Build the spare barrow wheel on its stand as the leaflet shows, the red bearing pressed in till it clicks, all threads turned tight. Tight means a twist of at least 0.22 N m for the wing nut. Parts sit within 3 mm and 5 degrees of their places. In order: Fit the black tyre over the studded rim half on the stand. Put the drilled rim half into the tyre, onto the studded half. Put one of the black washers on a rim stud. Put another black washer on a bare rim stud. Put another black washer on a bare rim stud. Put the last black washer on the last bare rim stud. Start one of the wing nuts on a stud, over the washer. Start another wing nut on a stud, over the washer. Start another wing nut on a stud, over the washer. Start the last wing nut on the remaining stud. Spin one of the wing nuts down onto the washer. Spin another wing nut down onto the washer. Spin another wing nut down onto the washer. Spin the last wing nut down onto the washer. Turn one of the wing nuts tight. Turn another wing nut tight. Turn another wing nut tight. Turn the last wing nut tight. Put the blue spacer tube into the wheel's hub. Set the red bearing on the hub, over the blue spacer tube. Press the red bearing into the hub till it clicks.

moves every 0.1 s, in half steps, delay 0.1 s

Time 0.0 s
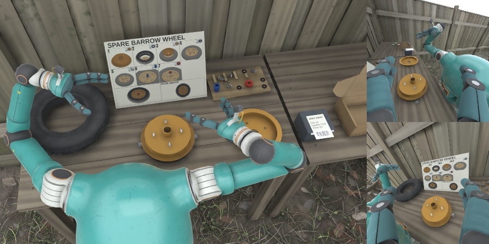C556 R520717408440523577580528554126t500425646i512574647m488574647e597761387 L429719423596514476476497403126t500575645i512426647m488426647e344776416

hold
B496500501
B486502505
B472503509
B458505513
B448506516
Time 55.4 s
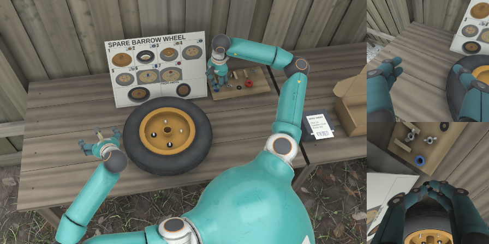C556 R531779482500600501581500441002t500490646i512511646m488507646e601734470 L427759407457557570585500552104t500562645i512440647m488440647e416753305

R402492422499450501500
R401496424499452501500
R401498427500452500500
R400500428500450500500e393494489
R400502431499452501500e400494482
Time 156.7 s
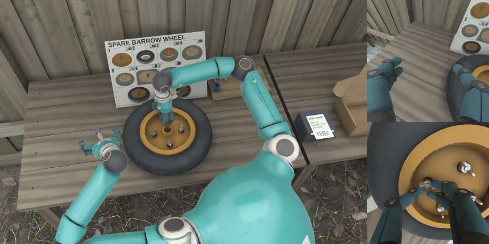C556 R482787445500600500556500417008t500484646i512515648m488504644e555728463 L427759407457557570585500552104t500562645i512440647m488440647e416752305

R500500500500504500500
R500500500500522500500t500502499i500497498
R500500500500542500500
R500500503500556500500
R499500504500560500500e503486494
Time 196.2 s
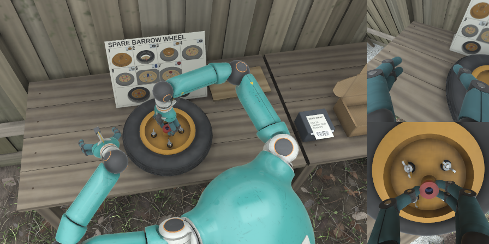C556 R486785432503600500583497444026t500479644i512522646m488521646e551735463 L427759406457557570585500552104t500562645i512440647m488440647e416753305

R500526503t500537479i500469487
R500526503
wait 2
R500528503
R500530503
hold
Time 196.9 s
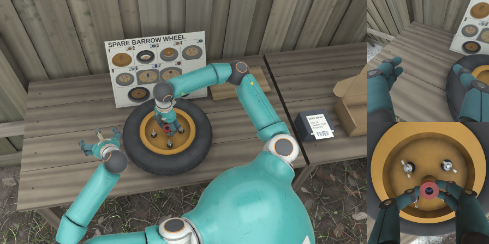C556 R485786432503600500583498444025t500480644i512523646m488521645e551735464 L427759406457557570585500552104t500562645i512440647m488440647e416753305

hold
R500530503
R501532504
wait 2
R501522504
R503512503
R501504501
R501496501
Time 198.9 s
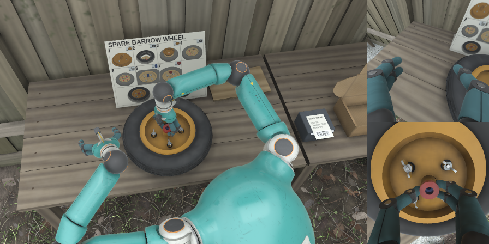C556 R485786432503600500583498444025t500480643i512523646m488521645e551736464 L427758406457557570585500552104t500562645i512440647m488440647e416753305

R500536503e500510503
hold
hold
R503524503
R503514503
R503504503
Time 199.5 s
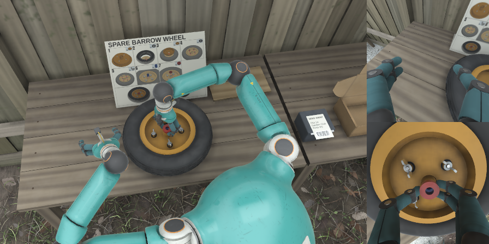C556 R485786432503600500583497444025t500480643i512523646m488521645e551735463 L427759406457557570585500552104t500562645i512440647m488440647e416753305

R501496501
R501496501
hold
R501498501
hold
Rt500528486i500474490m500477491
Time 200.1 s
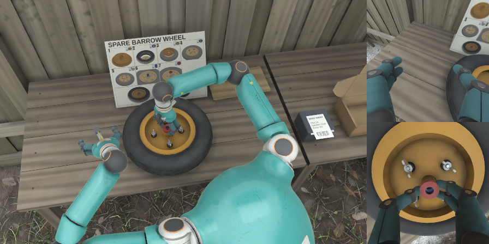C556 R485785432504600500583497444025t500480643i512524646m488521646e551734463 L426759407457557570585500552104t500562645i512440647m488440647e416753305

Rt500510497i500491498m500492498
Rt500499500i500501500m500501500
Rt500498500i500502500m500502500
Rt500498500i500503500m500503500
Rt500497500i500504500m500504500
Rt500493501i500505500m500507500
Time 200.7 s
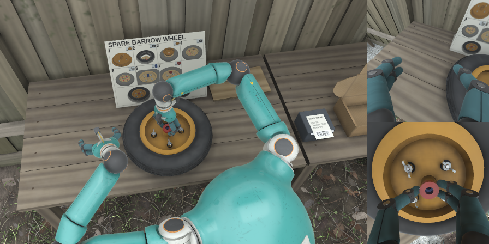C556 R486785433504600500583497444033t500476644i512527647m488525646e551734463 L427759407457557570585500552104t500562645i512440647m488440647e416753305

Rt500492501m500507500
Rt500494501m500504500
hold
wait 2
R500498500
R500490500
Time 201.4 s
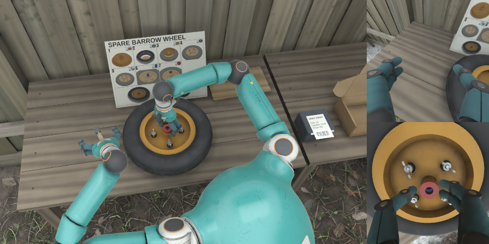C556 R486785433504600500583497444045t500469645i512531647m488531646e551734463 L427759407457557570585500552104t500562645i512440647m488440647e416753305

R500480500
R500476500
R500478500
R500488500
R500496500
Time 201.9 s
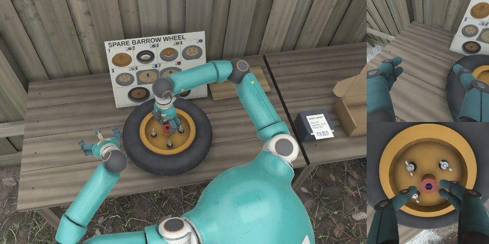C556 R486780433503600500583497444045t500469645i512531647m488531646e551732462 L427759407457557570585500552104t500562645i512440647m488440647e416753305

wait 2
Rt500504500i500495500m500496500
hold
Rt500504500i500495500m500496500
Rt500504500i500495500m500496500
Rt500504500i500495500m500496500
Rt500504500i500495500m500496500
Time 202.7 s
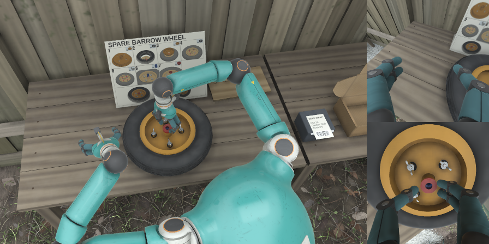C556 R486780433503600500583497444035t500474645i512525647m488526646e551732462 L427759407457557570585500552104t500562645i512440647m488440647e416753305

Rt500504500i500495500m500496500
Rt500504500i500495500m500496500
Rt500504500i500495500m500496500
Rt500504500i500495500m500496500
Rt500504500i500495500m500496500
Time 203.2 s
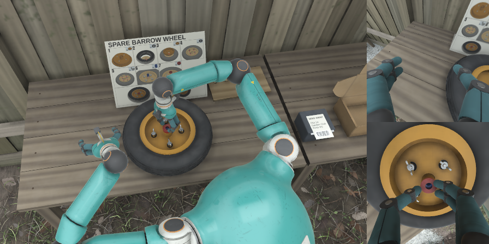C556 R486780433504600500583497444022t500480645i512518647m488520646e551732462 L427759407457557570585500552104t500562645i512440647m488440647e416753305

Rt500504500i500495500m500496500
Rt500504501i500495500m500496501
Rt500504501i500495500m500496501
Rt500504500i500495500m500496500
Rt500506500i500495500m500494500
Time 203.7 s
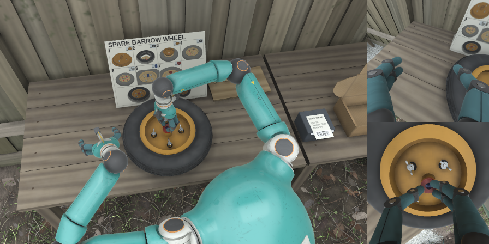C556 R486780433504600500583497444011t500485646i512511647m488515647e551732462 L427759407457557570585500552104t500562645i512440647m488440647e416753305

Rt500506500i500495500m500494500
Rt500505500i500495500m500495500
Rt500506500m500494500
Rt500501499i500499499m500499499
Rt500511495i500492496m500491496
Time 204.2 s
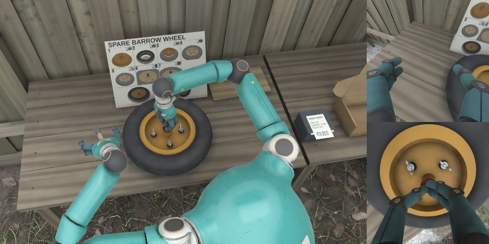C556 R486780433504600500583497444000t500493646i512505647m488508647e551732462 L427759407457557570585500552104t500562645i512440647m488440647e416753305

Rt500523486i500481490m500482490
Rt500533476i500472483m500473484
R503500500t500527481i500477486m500479488
Rt500519487i500484491m500485492
Rt500509494i500493496m500493497
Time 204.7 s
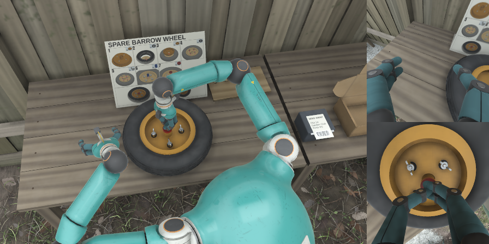C556 R486780433504600500583497444000t500503641i512496643m488499642e552732463 L427759407457557570585500552104t500562645i512440647m488440647e416753305

Rt500503497i500498499m500498499
Rt500498501i500503502m500503502
Rt500493502i500506503m500506503
Ri500506503m500506503
Rt500494502
Rt500494502m500506502
R500504500t500494502i500506503
R500510500
R500514500t500493502i500507503
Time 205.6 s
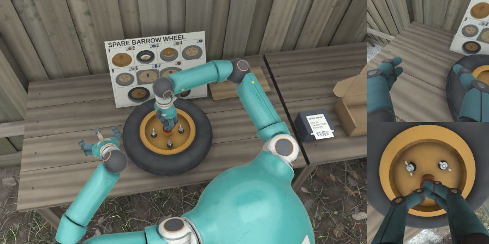C556 R486780433504600500583497444000t500499641i512499644m488502644e552732463 L427759407457557570585500552104t500562645i512440647m488440647e416753305

R500516500m500507503
R500518500t500493502
R500522500t500493502i500508503
R499526501t500493502i500509504
R499530501t500493502m500509504
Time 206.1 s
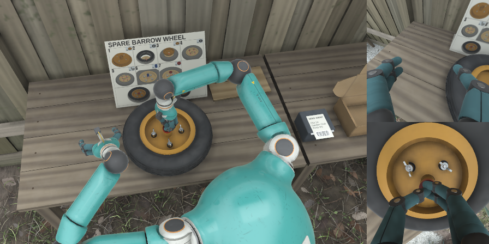C556 R486782432503600500583498444000t500498640i512498643m488500643e552733463 L427758406457557570585500552104t500562645i512440647m488440647e416753305

R499530501t500493502m500510505
Rt500493502
Rt500487504i500513507m500510507
R496528504500500497500t500487504
Rt500487505
R496522504t500478505i500528507m500529507
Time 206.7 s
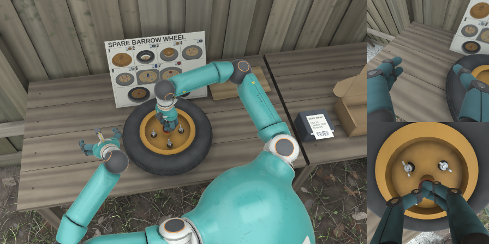C556 R487782432502600500583498444000t500495639i512497642m488499642e552733463 L427758406457557570585500552104t500562645i512440647m488440647e416753305

R496510504t500470504i500532506m500542506
R499498501t500465503i500541506m500555504
R506490497t500468501i500547503m500557500
R506472497501500501500t500482500i500543498m500545495
R500444500503500508500t500492500i500519498m500507498
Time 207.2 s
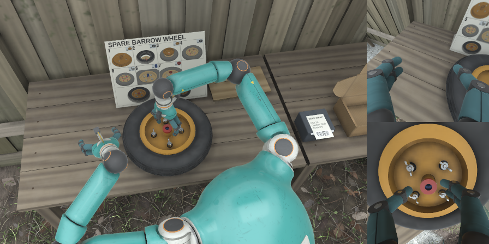C556 R486779433503600500583498444082t500453644i512546648m488559646e552732463 L427759407457557570585500552104t500562645i512440647m488440647e416753305

R496428501508500520500t500500501i500501499m500489501
R494422503516500538500t500502501i500492501m500483503
R494424503521500552500t500502501i500492501m500488502
R493432504524500558500i500495500e571470511
R492442503521500555500t500501501m500496500
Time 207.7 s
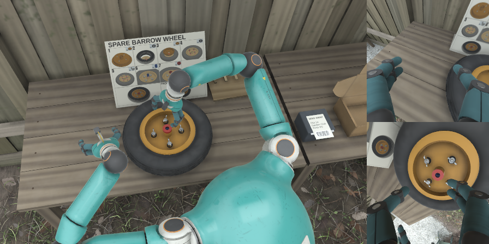C556 R484759434466593515576537446075t500454645i512546648m488546647e565723464 L427759407457557570585500552104t500562645i512440647m488440647e416753305

R492448503520500551500i500498499
R494464503514500537500t500502500
hold
R500498500i500499500m500499500
hold
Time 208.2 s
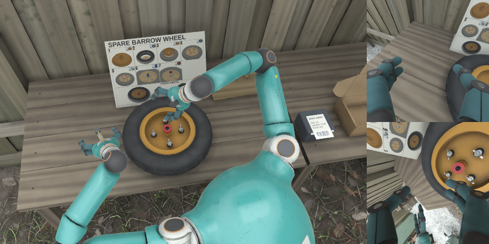C556 R482751434443579524563560451071t500455645i512544647m488544647e573721465 L427759407457557570585500552104t500562645i512440647m488440647e416752305

R500500500500500500500
hold
hold
hold
hold
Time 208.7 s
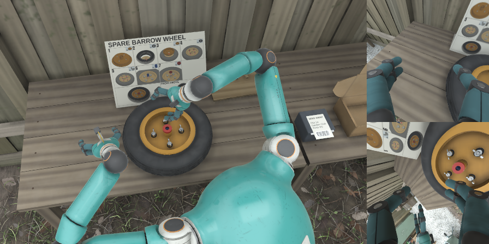C556 R482751434443579524563561451071t500456645i512543647m488544647e573721465 L427759407457557570585500552104t500562645i512440647m488440647e416752305

hold
hold
hold
hold
hold
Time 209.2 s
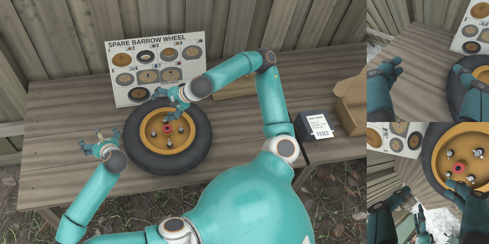C556 R482751434443579524563561451071t500456645i512543647m488544647e573721465 L427759407457557570585500552104t500562645i512440647m488440647e416752305

done
